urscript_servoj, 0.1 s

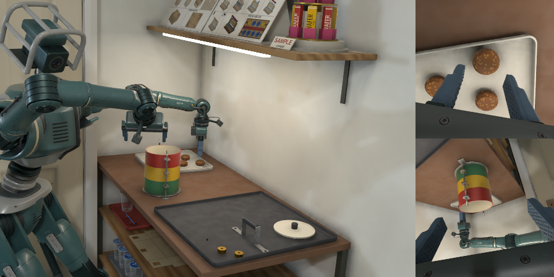R joints -51 146 60 101 -17 55 111, 399 -10 290, -22 68 -70, -95 -30 0, 110. L joints 88 73 -98 51 -84 82 -6, 428 649 67, 0 0 -100, 27 -96 0, 53. Torso joints 367. Base. Camera 941 -1549 725, -21 94 -26, 97 23 5
servoj([-0.8971, 2.5456, 1.0541, 1.7715, -0.3023, 0.9678, 1.9382]) # right
rq_move(0) # right
servoj([1.5340, 1.2717, -1.7095, 0.8944, -1.4692, 1.4328, -0.1122]) # left
rq_move(132) # left
set_torso([0.367])
set_base([0.000, 0.000, 0.0000])

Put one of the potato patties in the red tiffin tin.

servoj([1.4687, 1.2499, -1.7131, 0.8647, -1.4375, 1.3723, -0.1250]) # left
set_base([0.000, 0.000, -0.0001])
